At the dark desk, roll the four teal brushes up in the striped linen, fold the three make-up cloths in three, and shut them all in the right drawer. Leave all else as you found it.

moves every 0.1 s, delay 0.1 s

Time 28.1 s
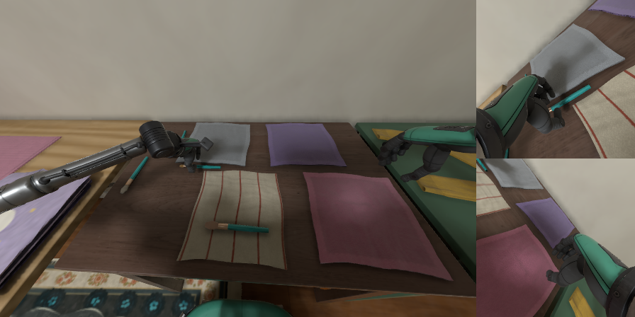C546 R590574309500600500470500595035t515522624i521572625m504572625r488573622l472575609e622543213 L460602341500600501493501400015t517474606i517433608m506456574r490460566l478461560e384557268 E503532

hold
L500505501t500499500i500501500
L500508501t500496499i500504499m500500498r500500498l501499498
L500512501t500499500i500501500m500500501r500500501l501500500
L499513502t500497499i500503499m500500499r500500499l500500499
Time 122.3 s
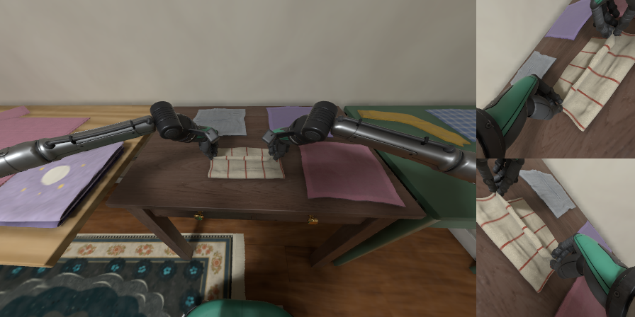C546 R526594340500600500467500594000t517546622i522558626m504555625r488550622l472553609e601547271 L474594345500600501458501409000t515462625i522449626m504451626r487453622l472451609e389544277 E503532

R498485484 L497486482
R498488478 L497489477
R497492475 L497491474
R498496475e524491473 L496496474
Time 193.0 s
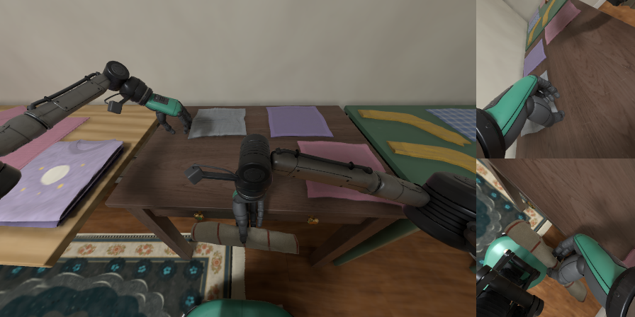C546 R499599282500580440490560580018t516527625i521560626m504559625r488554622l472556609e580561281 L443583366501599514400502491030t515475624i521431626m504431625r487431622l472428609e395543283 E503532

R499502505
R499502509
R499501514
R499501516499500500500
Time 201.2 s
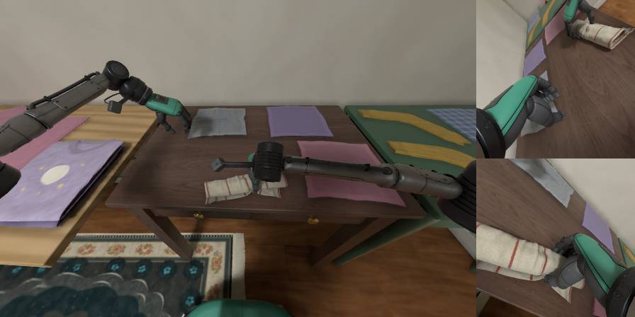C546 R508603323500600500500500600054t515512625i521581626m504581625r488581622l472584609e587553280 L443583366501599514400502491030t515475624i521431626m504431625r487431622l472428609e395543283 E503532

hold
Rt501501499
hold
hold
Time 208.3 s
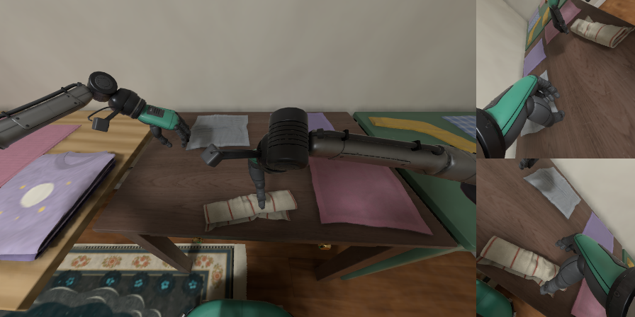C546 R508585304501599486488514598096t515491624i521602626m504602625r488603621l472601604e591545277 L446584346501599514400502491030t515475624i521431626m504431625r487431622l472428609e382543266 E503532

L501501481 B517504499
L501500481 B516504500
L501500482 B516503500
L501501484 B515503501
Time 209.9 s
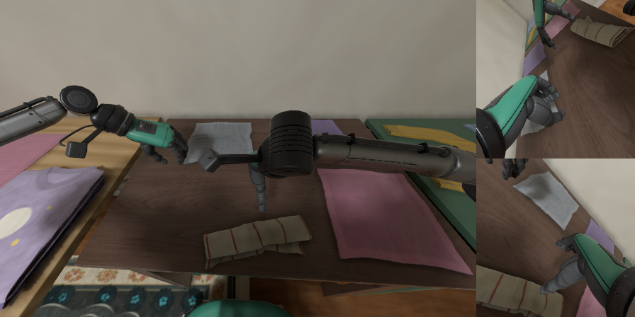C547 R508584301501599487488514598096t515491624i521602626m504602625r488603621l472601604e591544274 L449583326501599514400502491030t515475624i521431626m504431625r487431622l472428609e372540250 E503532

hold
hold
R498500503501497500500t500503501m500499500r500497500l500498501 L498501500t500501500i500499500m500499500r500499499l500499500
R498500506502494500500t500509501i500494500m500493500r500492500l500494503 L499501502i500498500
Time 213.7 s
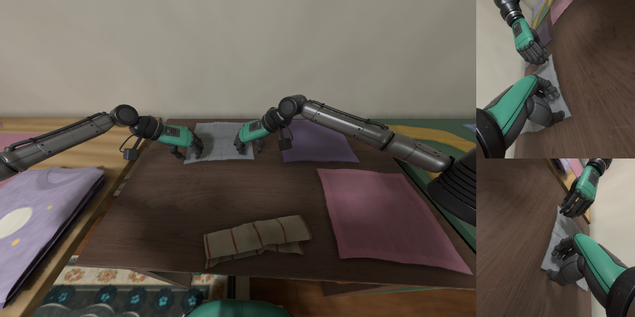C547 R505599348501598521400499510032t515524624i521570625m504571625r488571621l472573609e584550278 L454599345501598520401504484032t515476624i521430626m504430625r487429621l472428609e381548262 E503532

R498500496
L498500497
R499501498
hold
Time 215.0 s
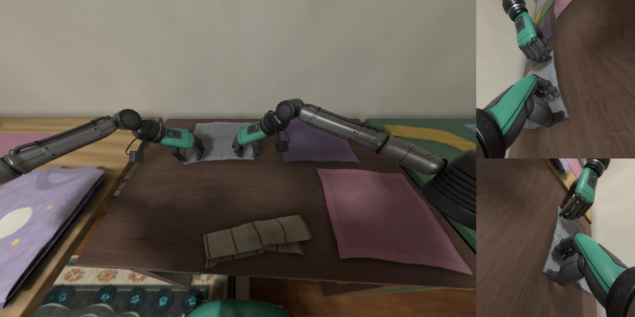C547 R503601347500598518401498511032t515524624i521570625m504571625r488571621l472573609e582551278 L454602345499598518403504476032t515476624i521430626m504430625r487429621l472428609e381549262 E503532

L498503500500499499500
R498501499 L499502500500499500500
hold
hold
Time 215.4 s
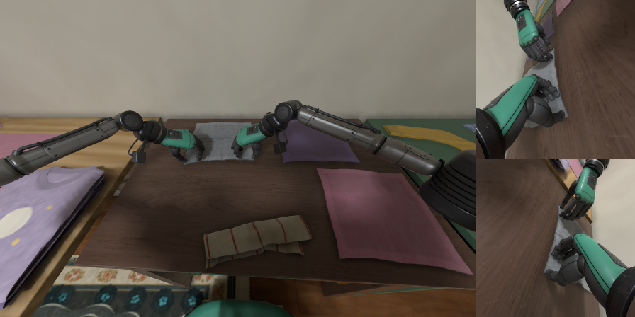C547 R502602347500598517401498512032t515524624i521570625m504571625r488571621l472573609e582551278 L454603345499598517404504474032t515476624i521430626m504430625r487429621l472428609e381549262 E503532

hold
R499502499 L498502499
R499503499 L498504499t500501500
hold
hold
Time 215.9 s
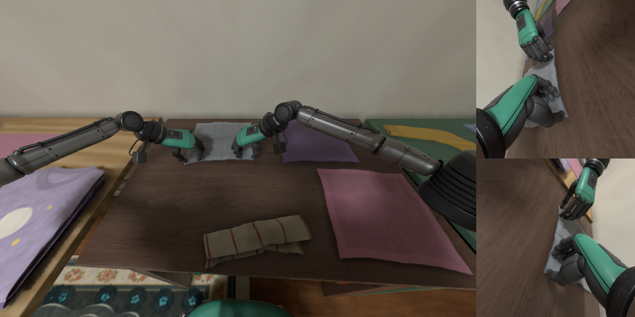C547 R502603347500598518401498512032t515524624i521570625m504571625r488571621l472573609e582552278 L454603345499598518404504474032t515476624i521430626m504430625r487429621l472428609e381549262 E503532

Rt500499500
Lt501501500
hold
hold
L498504499
L498505499
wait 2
R497502499t500504500i500495500m500495500r500496500l500495500 L500505500t500496501i500505500m500505500r500504500l500505500e509498512
R496502500 L501504500t500496500
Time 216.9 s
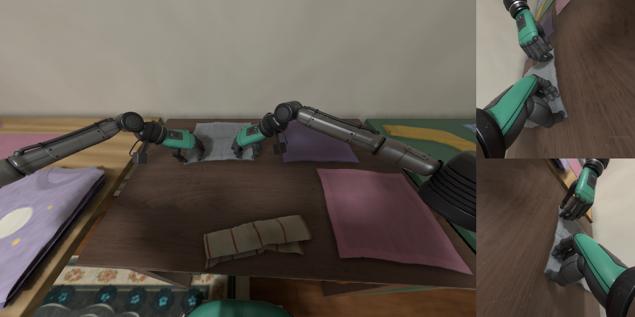C547 R502603347500598518401498512032t515523624i521570625m504571625r488571621l472573609e582552278 L454603346499598518404504474032t515476624i521430625m504430625r487429621l472428609e381550262 E503532

R495502500t500504500i500495500m500495500r500496500l501495500 L502504500t500495500i500505500m500505500r500504500l501505500
R495502500t500504500i500495500m500495500r500496500l501494500 L501505500t501494500i500506500m500506500r500504500l501505500
R495502500i500495500m500495500r500496500 L502505500i500505500m500505500r500504500l500505500
R495502500t500504500i500495500m500495500r500496500l500495500 L502504500t501495500i500505500m500506500r500504500l500505500
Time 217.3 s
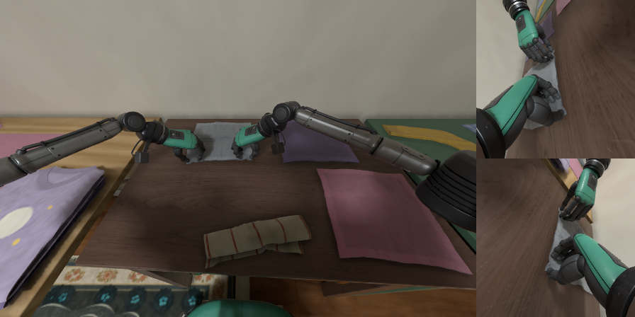C547 R501603347500598518401497512022t515527624i521565625m504565625r488566621l473566609e581552279 L455603346499598518404504474022t514472624i521435625m504436626r487434621l473434609e382549263 E503532

R495502500500500500500t500504500i500495500m500495500r500496500l500495500 L502505500t500495500i500506500m500506500r500504500l500505500
R496502500t500504500i500495500m500495500r500496500l500495500 L501505500t500494500i500505500m500506500r500504500l500505500
R496502500t500504500i500495500m500495500r500496500l500495500 L501504500t500495500i500506500m500506500r500504500l500505500
R496503500t500504500i500495500m500495500r500496500l500495500 L501505500t501494500i500506500m500506500r500504500l500505500
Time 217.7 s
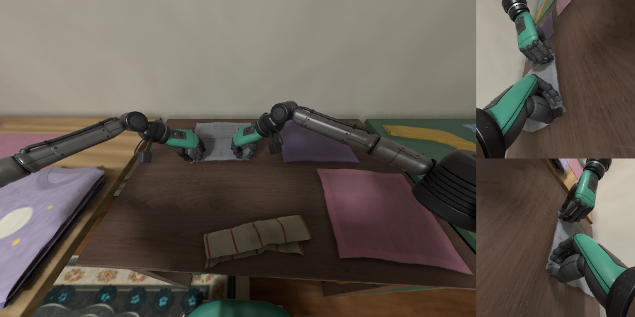C547 R500603347499598518401497512011t515532624i521558626m504558625r488561621l473560609e580552279 L457603346499598518404504474009t514467625i521442626m504443626r487439621l472440609e382549264 E503532

R496503500t500504500i500494500m500495500r500496500l500495500 L500505500t501494500i500506500m500506500r500504500l500505500
Rt500505500i500494500m500494500r500496500l500494500 Lt501493499i500507499m500507499r500505500l500505500
Rt500505500i500494499m500494500r500496500l500494500 Lt501496499i500507499r500505500l500505500
Rt500507499i500493498m500494499r500496500 Lt501491498i500505499m501504498r500508500l500505500
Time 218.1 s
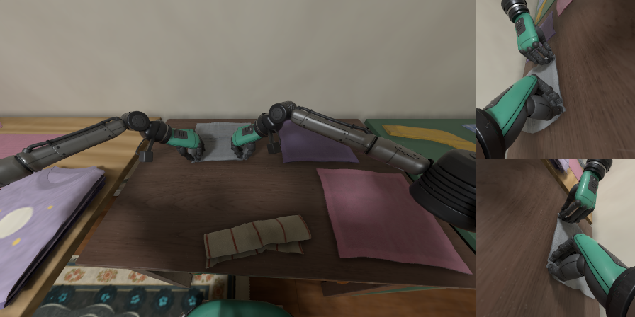C547 R499603348499598518401497512004t515534625i521553626m504553626r488556621l472553610e579552280 L458603347499598518404504474003t514465626i521446626m503448627r487444621l472446609e383549265 E503532

Rt500504499i500496499m500498499r500495500 Lt502485496i500507497m501505497r500507500
Rt500509497i500494498m501497498r500493500 Lt502481494i499508497m501506497
Rt501514496i499491497m501496498
Rt501516495i499490497m501495498
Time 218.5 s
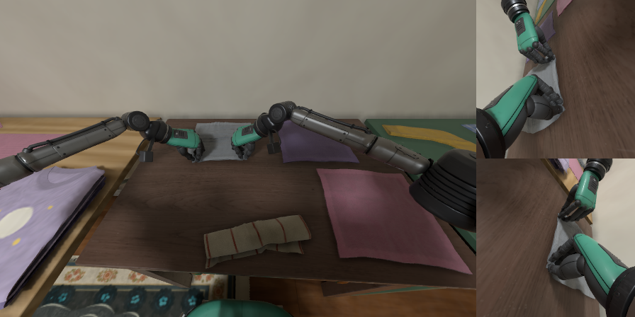C547 R499603348499598518401497512001t515535625i521552626m504550626r488550622l472549609e579552280 L458603347499598518404504474000t514463626i521448626m504448627r487452622l472451609e383549265 E503532

Rt501516495
hold
hold
R501500498 L496502499
R502497497 L495499498
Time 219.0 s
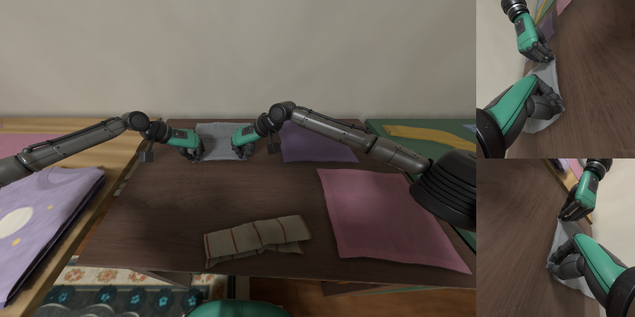C547 R499603348499598518401497512000t515535625i521551626m504550626r488547621l472549609e579552280 L458603347499598518404504474000t513463625i521448626m504448627r487453621l472451609e383549265 E503532

R503495497 L494497497
R503493497 L493495497
R503492496 L493493497
R502493496 L494493497
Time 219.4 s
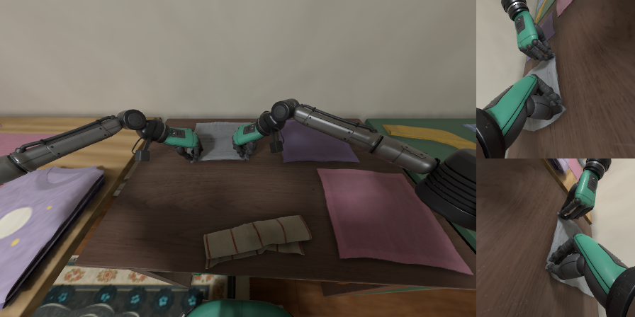C547 R500601346499598518401497512000t516536625i521551626m504551627r488547621l472549609e581551278 L456601345499598518404504474000t514463625i521448626m504448627r487453621l472451609e382548263 E503532

R502496497
hold
hold
hold
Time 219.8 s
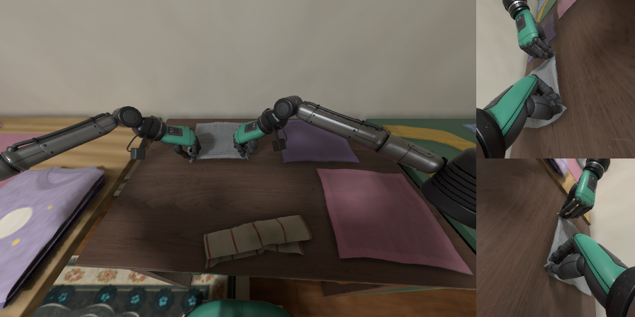C547 R501598345499598518401497512000t515537625i522552626m504551627r488547621l472549609e582550278 L455599345499598518403504474000t514463625i521447626m504448627r487453621l472451609e381548262 E503532

R500500495 L497500495500501500500
R499498490 L496498491
R499497485 L495496486500502500500
R499495481500500499500 L496495482500503500500
R499495477e521495488 L496494478500504500500
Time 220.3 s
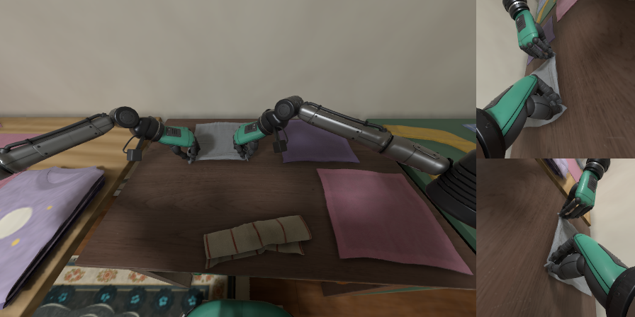C547 R501597342499598518401497512000t515537625i522552626m504551627r488547621l472549609e584550277 L455598342500598518403504476000t514463625i521447626m504448627r487453621l472451609e379547260 E503532

R499494475 L496493477500504500500
R499494475499500499500 L495493476499504500500
R498494475 L495494476499504500500
R498494475 L495494476499504501500
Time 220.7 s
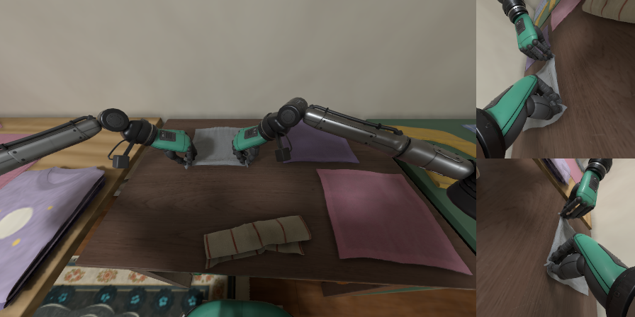C547 R501595333500598518401497512000t516537625i522552626m504551627r488547621l472549609e589548275 L455595334501598518402504481000t514462625i521447626m504448627r487453621l472451609e376545255 E503532

R498494475499500499500 L495495475499504501500
R498494475498500499500 L496495475499503501500
R498495475 L496495475498503500500
R498495475 L495495475498503500500
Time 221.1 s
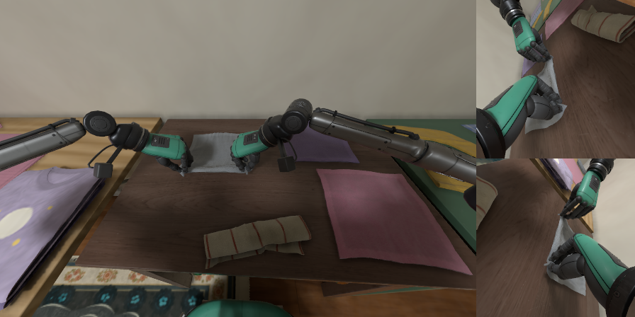C547 R500592324500599517401498511000t516537625i522552626m504551627r488547621l472549609e593547272 L454592324501599517401503485000t514462625i521446627m504448627r487453621l472451609e372543249 E503532

R498495474498500499500 L495495475498503501500
R497494474 L496495475499503501500
R497494475498500499500e518495486 L496495475498503501500
R497494475498500500500e518495485 L495495475498503500500
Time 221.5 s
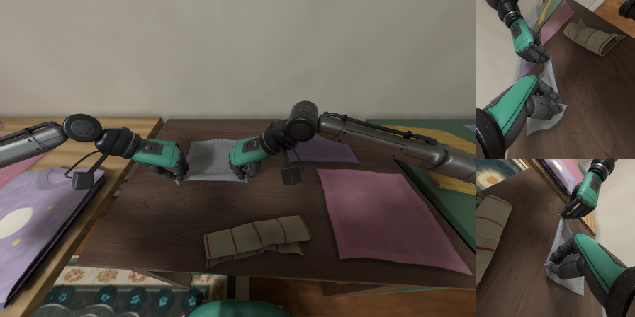C547 R500589314500599515401499512000t516537625i522552626m504551627r488547621l472549609e596547270 L454589314501599515401502489000t514462625i521446627m504448627r487453621l472451609e370540243 E503532

R497495475497500500500e518496485 L495495476498503500500
R497494477 L496494478498503500500
R498496480498500499500 L496496480497502501500
R498496485 L496497485t502484495
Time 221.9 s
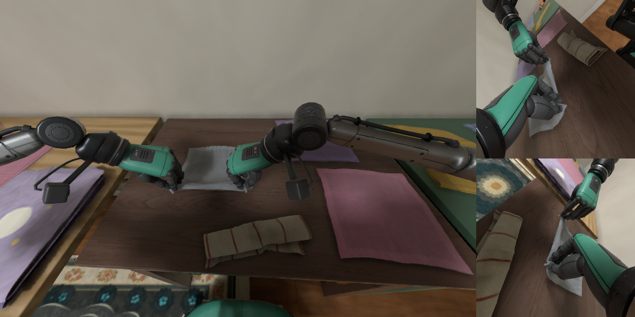C547 R500586304500599512401499512000t516537625i522552626m504551627r488547621l472549609e598544269 L453586305501599513400502493000t514462625i521446627m504448627r487453621l472451609e368537237 E503532

R498498489 L496498489499501500500
R498499494499500500500
L497501497
hold
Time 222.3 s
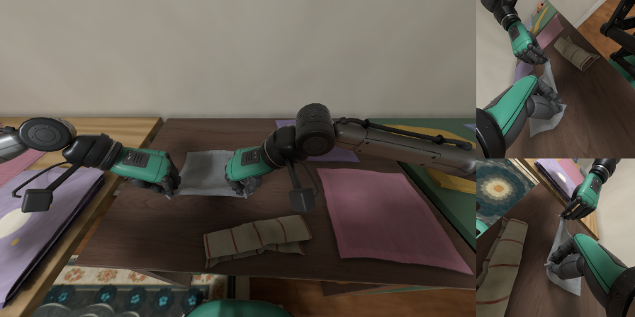C547 R499584299500599511401499512000t516537625i522552626m504551627r488547621l472549609e599544268 L453584301501599511400501494000t514462625i521446627m504448627r487453621l472451609e367535234 E503532

hold
hold
R499501503499500499500 L497501503498501500500
R499501507497500499500 L497501508497501500500
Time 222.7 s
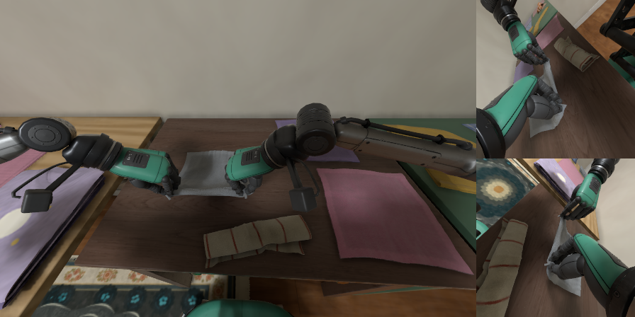C547 R499584299500599511401499512000t516537625i522552626m504551627r488547621l472549609e599544268 L453585300501599511400501494000t514462625i521446627m504448627r487453621l472451609e367535234 E503532

R500502512495501500500 L498502513495500501500e509509534
R500502515494501500500 L498502517494500501500
R500502517494501500500 L499502519494500501500
R500502518493501500500 L499503520493500500500
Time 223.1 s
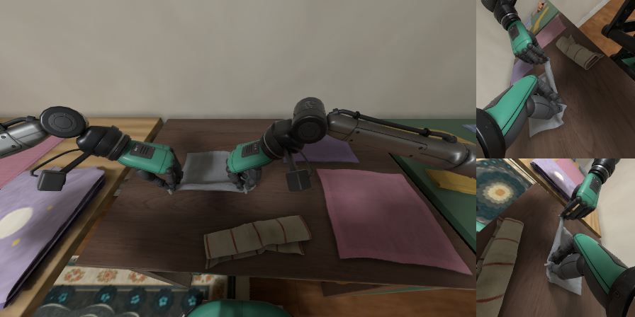C547 R500585304500600504401500513000t516537625i522552626m504551627r488547621l472549609e597544269 L453585306500600504400500494000t514462625i521446627m504447628r487453621l472451609e369538240 E503532

R500503519492501501500 L499503521493500500500
R501503520492501501500 L499504521493500500500
R501506519493501500500 L499506520493500501500
R501508519493501500500 L499508520493499501500
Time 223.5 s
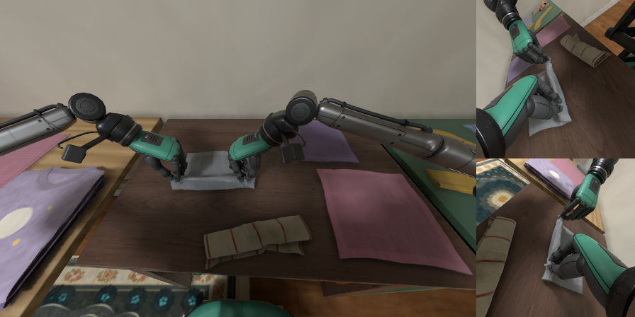C547 R500586312499600494401500514000t516537625i522552626m504551627r488547621l472549609e594545272 L453586314500600494400500494000t514462625i521446627m504447628r487453621l472451609e373541250 E503532

R500510518493501500500 L499510520493499501500
R501511518493501500500 L499512519493499501500
R501512517493501500500 L499512517493499501500
R501513516493501500500 L499513515493499501500e523503530
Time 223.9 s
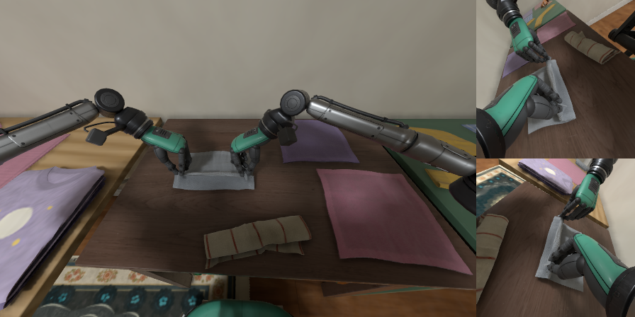C547 R500590319499599484401501515000t515537625i522552626m504551627r488547621l472549609e589547275 L454590321499599484400498493000t514462625i521446627m504447628r487453621l472451609e378544259 E503532

R500513515493501500500 L499514514493499501500
R501514514493501500500 L499515514493499501500
R500515512494501500500 L499515512494499501500
R501515510495501499500 L499515510495500500500
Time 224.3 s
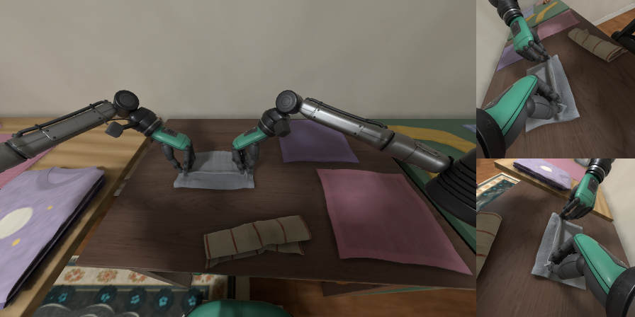C547 R500595325498597474401502516000t515537625i522552626m504551627r488547621l472549609e583550278 L454595327499597474400497491000t514462625i521446627m504447628r487453621l472451609e384546266 E503532

R500512507496501499500e500502500 L499512507496500500500
R500509504498500500500 L498510504
R500505502499500500500 L498506502
hold
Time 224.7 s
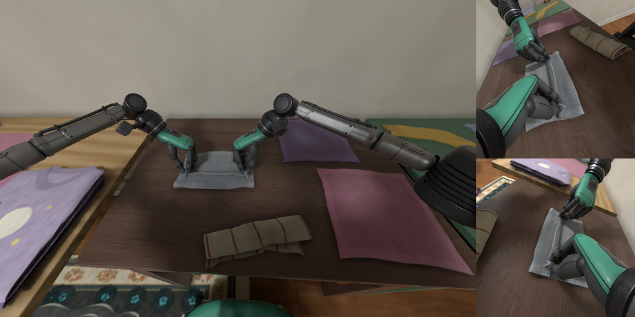C547 R500598327498595469401503516000t515537625i522552626m504551627r488547621l472549609e580550279 L454598329499595469400496491000t514462625i521446627m504448627r487453621l472451609e388548270 E503532

hold
hold
R500498498 L498498497
R500493495501499500500 L498493495
R499488492502499500500 L498488492501501500500
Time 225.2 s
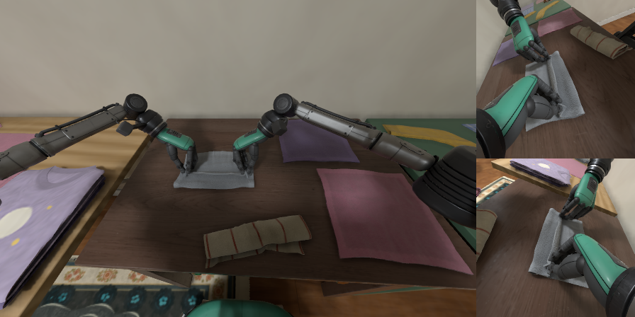C547 R500598327498595469401503516000t515537625i522552626m504551627r488547621l472549609e580550279 L454598329499595470400496491000t514462625i521446627m504448627r487453621l472451609e388548270 E503532

R499485489502499499500 L497486489502501500500
R499485487502499499500 L497485486503501500500
R498485485502499500500 L497486484503501499500
R498487482502499500500 L497486482502501499500
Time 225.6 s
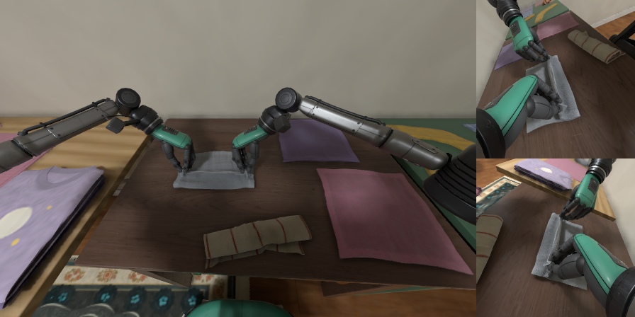C547 R500592323499596472401503515000t515537625i522552626m504551627r488547621l472549609e583549278 L454592326499596472400496492000t514462625i521446627m504448627r487453621l472451609e384546267 E503532

R498487480502499500500 L497488480502501500500
R498490479502499500500 L497490478502501500500e496491497
R498493478502499500500 L496494477502501500500
R498498475 L496498475501501499500
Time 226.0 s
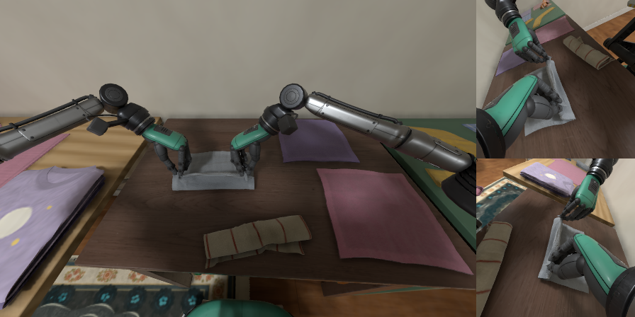C547 R500587316498597475401502514000t516537625i522552626m504551627r488547621l472549609e587547276 L454587318499597475400497494000t514462625i521446627m504448627r487453621l472451609e379544261 E503532

R498502475e520500485 L496502476
R498504485498500499500 L497504486498500500500
R499503499496500500500 L498504499495500500500
R500504513493500500500 L499504513493500500500
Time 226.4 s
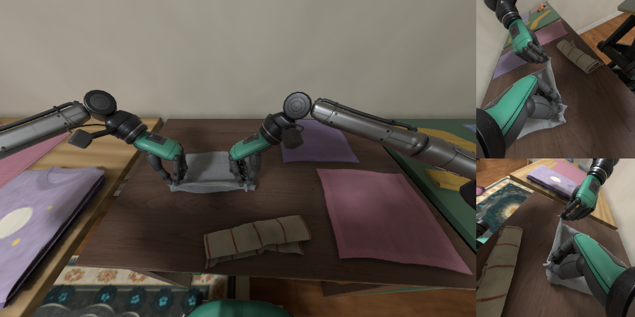C547 R500587308498597476401502514000t516537625i522552626m504551627r488547621l472549609e591547274 L453587311499597476400498494000t514462625i521446627m504448627r487453621l472451609e375542256 E503532

R501504522492500500500 L499504522492500500500
R501504524492500500500 L500504524492500501500
R500505522492500500500 L500506521492501501500
R500507518493500500500 L499507517493501501500
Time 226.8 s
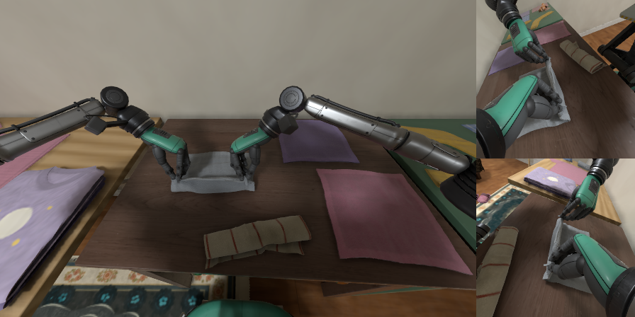C547 R500588314498594466401503513000t516537625i522552626m504551627r488547621l472549609e586548277 L453588317499594466400497494000t514462625i521446627m504448627r487453621l472451609e381545263 E503532

R501508514494500500500 L499509514494500500500
R501508510496500500500 L499508510496500500500
R500506506497500500500 L499507506497500501500
R500504503 L498504503
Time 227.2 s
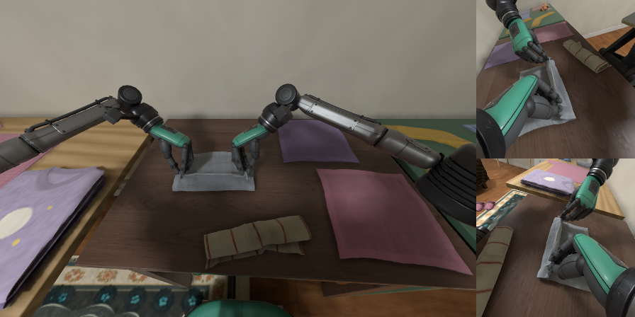C547 R500590320498591458401504513000t516537625i522552626m504551627r488547621l472549609e580550279 L454591323499591458400496495000t514462625i521446627m504448627r487453621l472451609e387547270 E503532

hold
hold
hold
R500502500t501512496i499492497m500497497r499502500l500502500 L498502500t502487496i500508497m501505497r500498500l500498500
R500503502t500502499i499502500m499506499r499509501l499507501 L498503501t501498498i500498499m500496498r500491501l499490501
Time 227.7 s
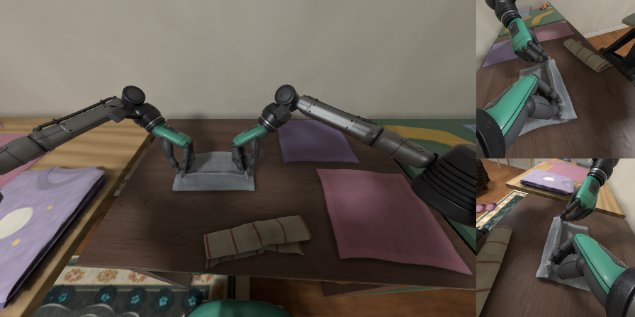C547 R500591321498590457401504513000t516537625i522552626m504551627r488547621l472549609e579550280 L454591324498590456400495495000t514462625i521446627m504448627r487453621l472451609e389547271 E503532

R500503503t500490499i500514500m500515499r499519501l499519501 L497504502t501511499i500488499m500487500r499482501l499479501
R500503502t499486500i499516500m500518500r499520500l500521500 L497504502t500516500i499484500m500485499r500481500l501478500
R500503502t499485500i500518499m500514500r501514500l501515499 L498503502t500516500i500485499m500486499l502486499
R500503502t500493500i500508499r501508499 L499503502t500508500i500493499m500493498r501492499
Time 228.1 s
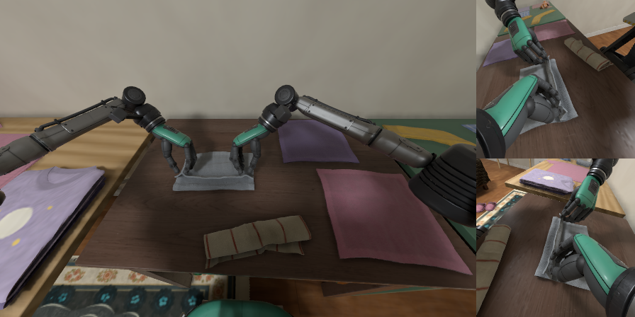C547 R501592322498590457401504513018t515530624i521563626m504564625r487563622l471565610e578550280 L453592325498590456400495495018t515469624i521436626m504436627r487437622l471433610e389548272 E503532

Ri500502499l501503499 Li500499499m500497499
Ll500499500
Ri500499500l500501500
Ri500499500
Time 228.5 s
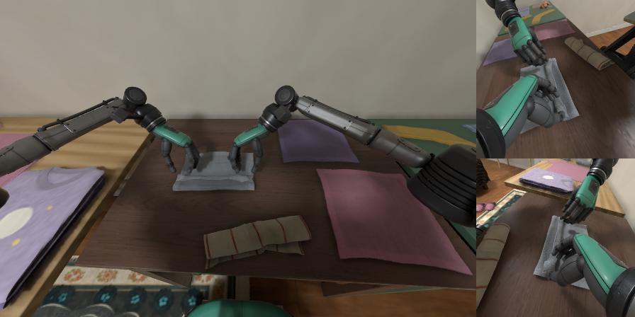C547 R501593323498590457401504513033t515523624i521571625m504571625r487571621l473573609e578550280 L453593326497590456400495495033t515477624i521429625m504429625r488429621l473427609e390548272 E503532

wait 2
R499501504501500500500 L499501504501500499500
R499501509502500500500 L499501508502500499500
R500500514504500499500e501495501 L499501514504500499500
R500500517505501499500e500494502 L499501517505500500500
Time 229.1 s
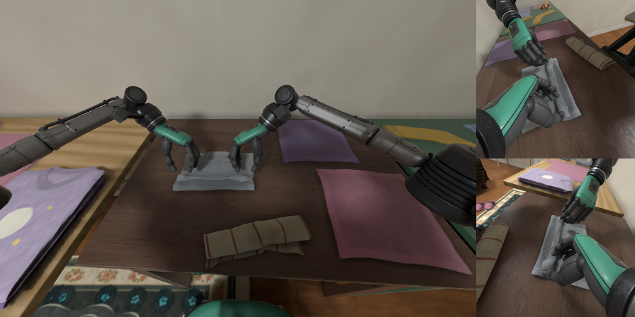C547 R501593325498591458401504513032t515523624i521570625m504571625r487571621l472573609e577550281 L453593327498591458400496495033t515477624i521429625m504429625r488429621l473427609e391548273 E503532

R500500520506501499500 L499501520506500500500
R500502521506501499500 L499502520507500500500
R499502520507501499500 L499503520508500499500
R499502519509500499500 L499503519508500499500
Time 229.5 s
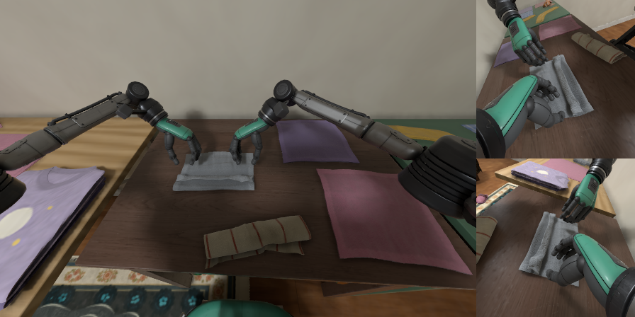C547 R501593333499593464401504514032t515523624i521570625m504571625r487571621l472573609e573548283 L453593335498594465400496495033t515477624i521429625m504429625r488429621l473427609e394548276 E503532

R500502517509500499500 L499502517508500499500e515494513
R500502516509500500500 L499503516509500500500
R500504516509500500500 L499504516509500500500
R499505516509500499500 L500505516509500499500
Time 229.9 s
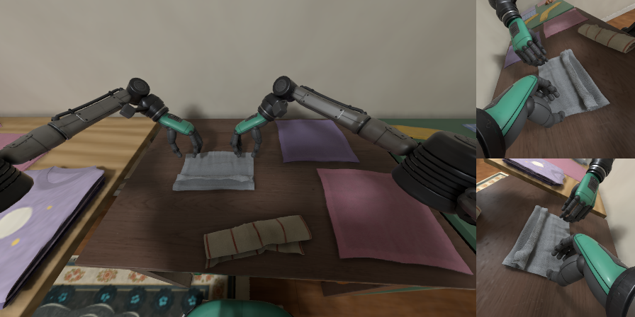C547 R502594341499597475401503515032t515523624i521570625m504571625r487571621l472573609e571547284 L453594343499597475400497494033t515477624i521429625m504429625r488429621l473427609e396546278 E503532

R500507515508500499500 L499508515508500499500
R500508513507500499500 L499510512507500500500
R500509510505500499500 L499509509505500500500
R500507507504500500500 L500507506504500500500
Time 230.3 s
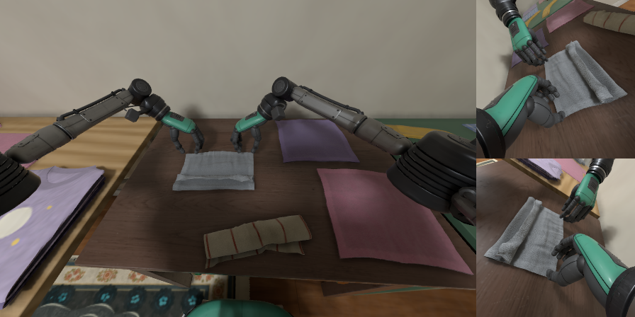C547 R502596348499599486401501515032t515523624i521570625m504571625r487571621l472573609e569547284 L453596350499599486400499494033t515477624i521429625m504429625r488429621l473427609e398547279 E503532

R499504503 L500505503
hold
hold
hold
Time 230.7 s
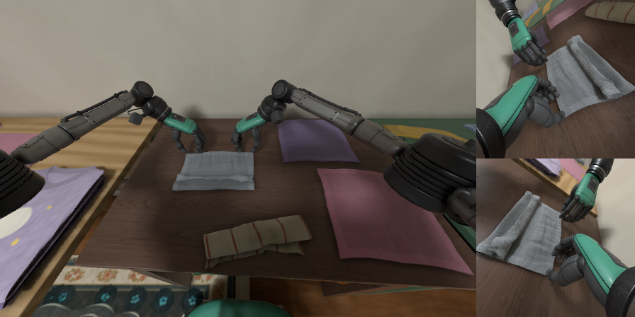C547 R502598350499599490401501515032t515523624i521570625m504571625r487571621l472573609e569548284 L453598352499599490400499494033t515477624i521429625m504429625r488429621l473427609e399548279 E503532

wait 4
Lt500501500i500498500m500501500
Lt500508501i499490502m500508496r500505498l500501500
Lt500520502i497477502m501524477r501518487l503514495
Lt500529500i495474500m502524462r502530467l506531480
Lt500527497i495476496m501515461r502525454l506532462
